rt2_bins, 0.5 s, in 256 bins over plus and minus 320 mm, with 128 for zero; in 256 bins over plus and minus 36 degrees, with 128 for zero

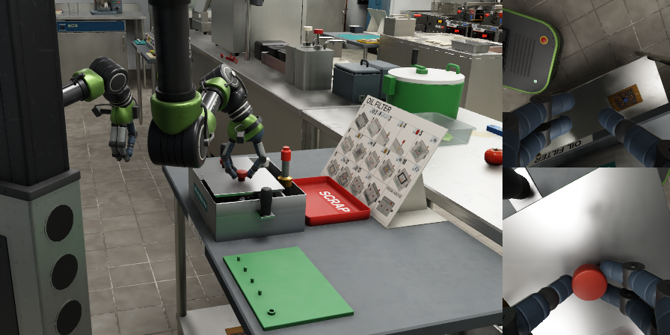R 469 -175 150, -1 4 -100, -37 93 4, 20, tips 0 -18 144, 12 20 146, -12 17 146. L 412 150 164, 0 0 -100, 98 21 0, 22, tips 0 20 145, 12 -19 147, -12 -19 146. Base. Camera -770 -784 650, 85 40 -33, 43 -90 2

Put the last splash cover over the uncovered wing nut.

0 128 128 125 128 130 132 245 128 128 128 128 128 128 128 128 128 128 128 128 128 128 128 210 128 128 128 128 128 128 128 128 128 128 128 128
